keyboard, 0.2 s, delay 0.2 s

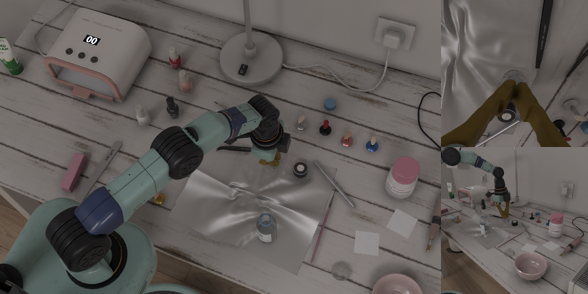R -5 1203 603, 7 100 6, 34 -8 94, 0. Camera 1995, -9 88 47, 99 10 0

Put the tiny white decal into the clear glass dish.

-
